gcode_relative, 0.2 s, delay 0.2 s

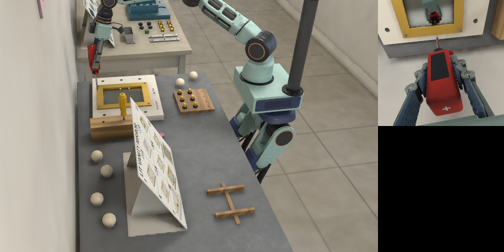R 717 -174 224, 28 5 -96, -15 99 1, 41. Base. Camera 698 1521 1109, -19 -78 -59, -98 21 3

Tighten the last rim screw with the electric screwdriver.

G91 G1 X0.6 Y25.7 Z-7.2 A0.0 B0.0 C0.0 S31.6
